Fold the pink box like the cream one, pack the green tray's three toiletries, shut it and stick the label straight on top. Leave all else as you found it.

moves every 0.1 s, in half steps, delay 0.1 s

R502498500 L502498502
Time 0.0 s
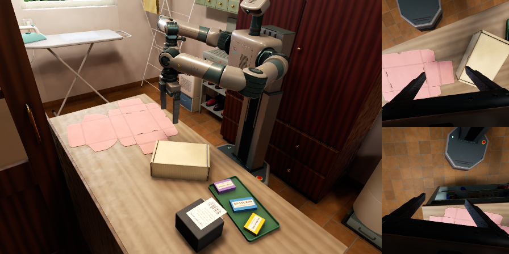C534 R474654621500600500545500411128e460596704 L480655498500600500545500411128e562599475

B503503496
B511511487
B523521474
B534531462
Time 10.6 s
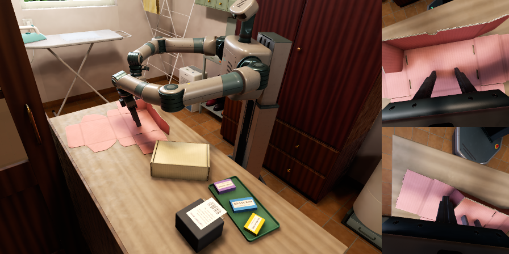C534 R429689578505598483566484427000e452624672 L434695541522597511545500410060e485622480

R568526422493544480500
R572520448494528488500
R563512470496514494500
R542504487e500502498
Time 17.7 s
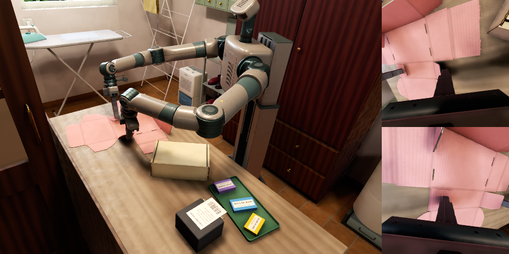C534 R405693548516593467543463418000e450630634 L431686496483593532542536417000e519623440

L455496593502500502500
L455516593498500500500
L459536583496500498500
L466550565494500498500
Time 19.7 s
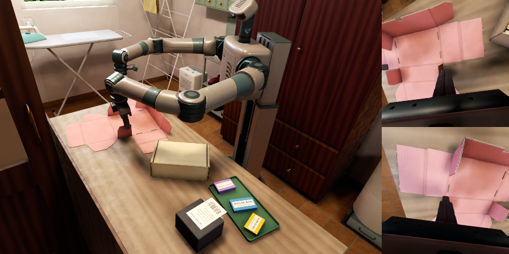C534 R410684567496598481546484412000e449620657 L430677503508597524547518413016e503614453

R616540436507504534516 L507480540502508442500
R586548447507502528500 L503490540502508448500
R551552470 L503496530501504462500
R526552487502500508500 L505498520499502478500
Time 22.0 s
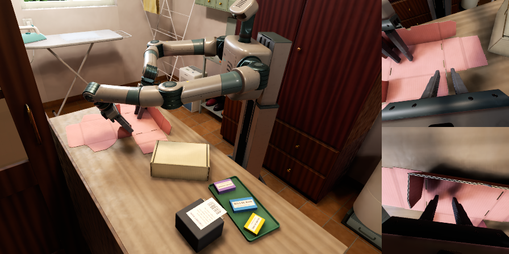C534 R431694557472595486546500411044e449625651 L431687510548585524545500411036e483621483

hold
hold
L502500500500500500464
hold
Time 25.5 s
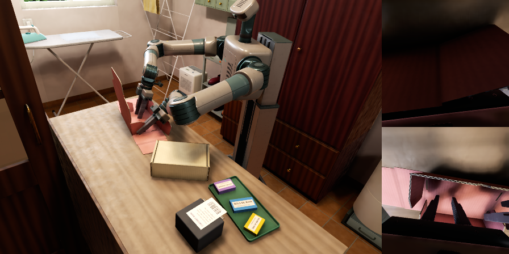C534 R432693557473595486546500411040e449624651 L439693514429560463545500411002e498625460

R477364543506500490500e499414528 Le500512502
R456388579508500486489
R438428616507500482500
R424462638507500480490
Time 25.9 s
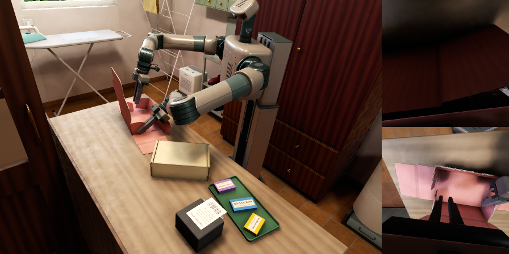C534 R428673564478597489546500411018e449612655 L439693514429560463546500411002e498625460

R418494647509500480500
R417514649509500480494e519508581
R416538645509500480500e516516566
R418558639509502482500e514526550
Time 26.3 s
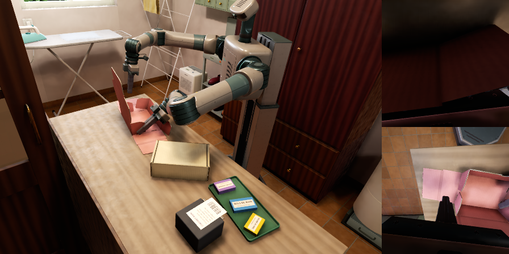C534 R415671587489599493546499411000e451610669 L439693514429560463546500411002e498625460

R422582630510502484500e511538536
R428594618510500486500e507540520
R447592586508500490500e504540508
R469584549
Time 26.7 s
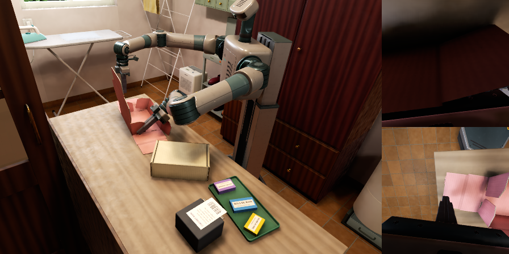C534 R402684607499600498545499411000e453615677 L439693514429560463546500411002e498625460

R489556518
hold
hold
hold
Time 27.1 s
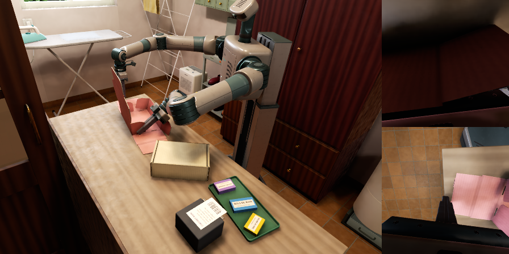C534 R400693611501600499545499411000e454620677 L439693514429560463546500411002e498625460

R500500500500500500500
hold
hold
R504508494500502500500
R508518492
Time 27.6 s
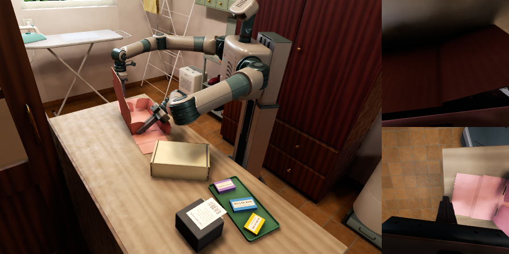C534 R400693611500600499545499411000e454620677 L439693514429560463546500411002e498625460

R508524490
R508522490
R508514486
R509506482
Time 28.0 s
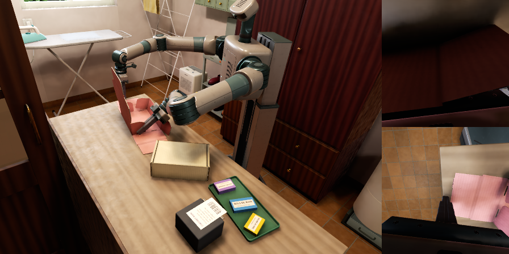C534 R401696610500600499545499411000e454622676 L439693514429560463546500411002e498625460

R511502480
R509500480496500498500
R509492482484500492500
R508482484468500485500
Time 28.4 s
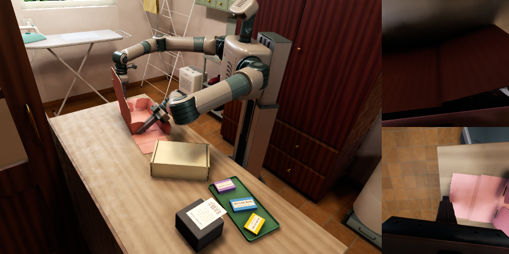C534 R401696609500600500544500410000e453622675 L439693515429560463546500411002e498625460

R509472482455500477500
R511464478449500476500 L500518502
R515462470447500476500
R517462461449498476500
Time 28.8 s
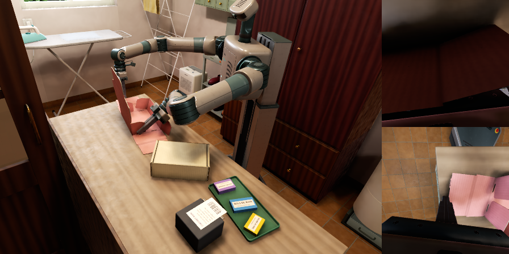C534 R402693608509598482543480412000e455624680 L439693514429560463546500411002e498625460

R521472451451498477500
R524484447455498479520
R524490447463500483500e504532498
R523490451474500487540
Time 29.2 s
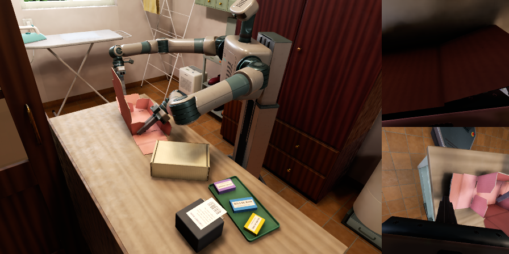C534 R404687604521589459539454421009e457629684 L439693514429560462546499411002e498625460

R513470470486502492532
R513454474492500496523
R519444459
R528438439
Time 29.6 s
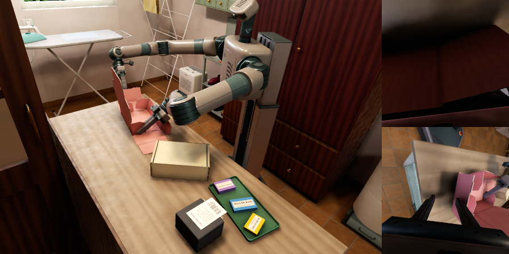C534 R407684598525582449536443426071e457631683 L439693514429559463546500411002e498625460

R541442415
R553452394e483478463
R558472382
R558494380
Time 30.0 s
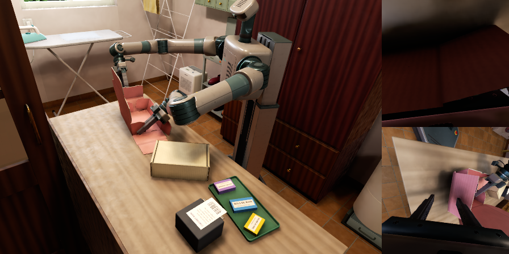C534 R412675587526582448536442427071e456628680 L439693514429559463546500411002e498625460

R553518394
R543536413502500502494
R532548439516500508500
R523554455532500515491
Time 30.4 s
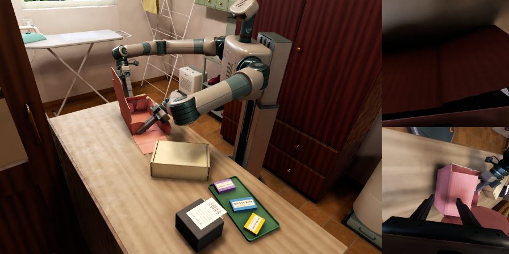C534 R421676570525582449536443427065e453628673 L439693514429559463546500411002e498625460

R515558472551500524500
R510568484563500530491 L500516504502502498538
R508582490569500532500e479454389 L498508504
R504600498569500530495 L498500504
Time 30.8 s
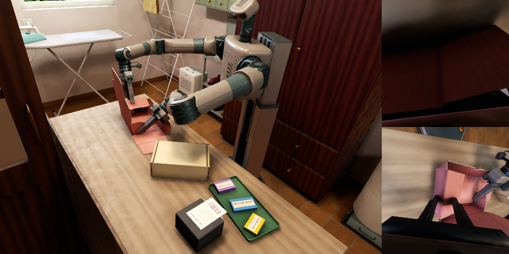C534 R422679566516592465541462417047e450622664 L439693514429559463546500411003e498625460

R496504496500500500500 L496504496500500500500 B500500500
R492504500502500502504
hold
L502504498500500498500
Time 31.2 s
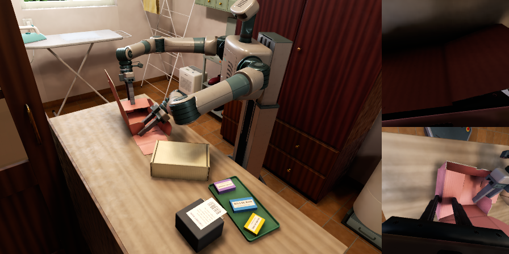C534 R423679564514594470543467416045e450620660 L439693515428559463546500411040e498625460

hold
hold
hold
hold
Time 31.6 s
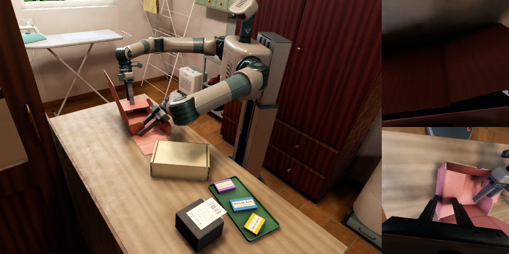C534 R422678564513595471543468415047e449620660 L439693514428559463546500411040e498625460

L502496498504500490500
L504490496507500482500
L504488490513500474500
L504490486515500472500
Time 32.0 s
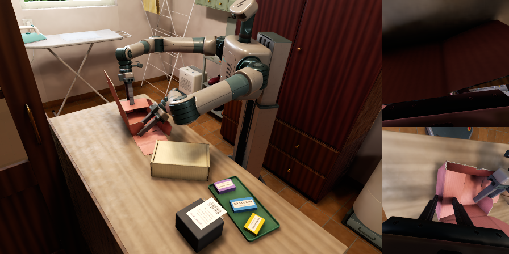C534 R422678564513595471543469415047e449619660 L439692514432564464546499411040e498624459

R500506504 L504494486513500478500e519466475
L502496492508500486500e510478488
hold
hold
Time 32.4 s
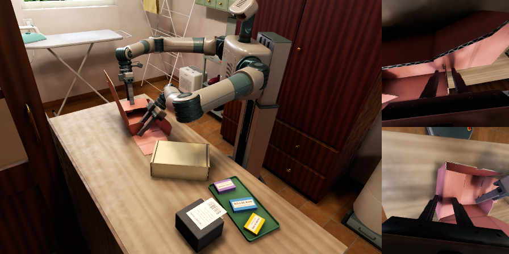C534 R422678564513595471543469415047e450619660 L439691512440573468546500411040e501618455

hold
L502500500500500500460
hold
hold
hold
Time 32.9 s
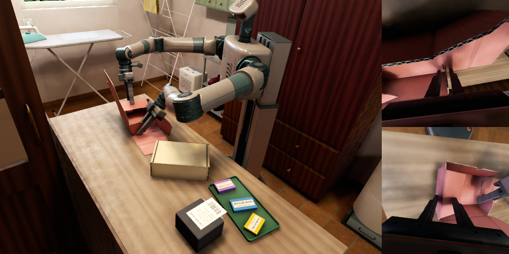C534 R422678564513595471543469415047e450619660 L439691512440574469546499411010e501618455

L502500502500500502500
L502502502494500508500
L504504502490500516500
L504506502487500524500
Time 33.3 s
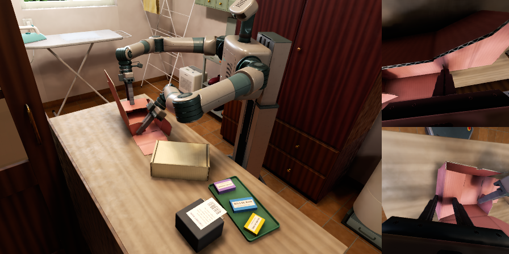C534 R422679564513595471543469415047e450619660 L439691512439572468546500411002e502618455

L506506504487500524500
L504512502489500518500
L504518502
L502518502
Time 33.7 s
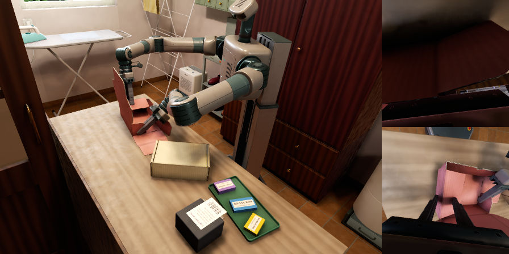C534 R422679564513595471543469415047e450619660 L440692512430561463546500411002e500624457

hold
hold
hold
R500512504504498500497
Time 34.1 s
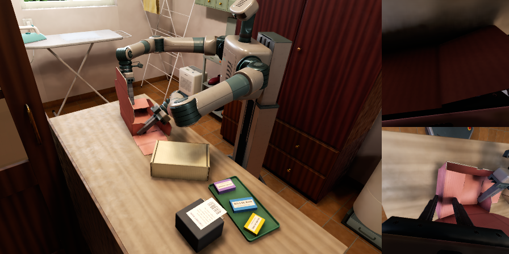C534 R422679564512595471543469415047e450619660 L440693512428559462547500412002e499626459

R500518504508498502500
R500526506516498506495
R500534508520498507492
R500542508524498509500
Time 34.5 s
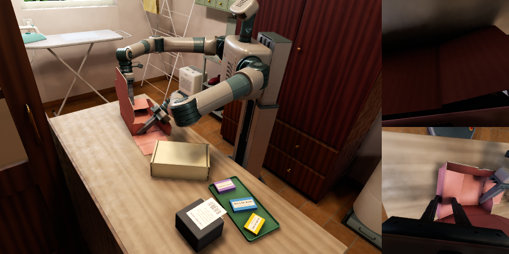C534 R422679564511596475543473414040e449619659 L440693512428559462547500412002e499626459

R498548510526498509500
hold
R498550510518498505495
hold
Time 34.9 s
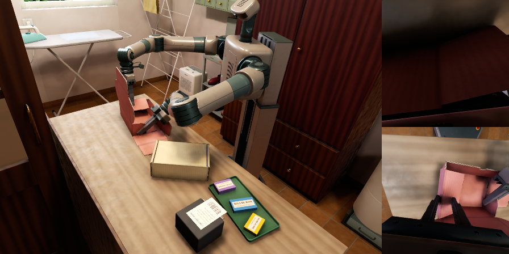C534 R422679564507598482544480413039e449617655 L440693512428559462546500411002e499626459

hold
hold
R498548510510498502508
hold
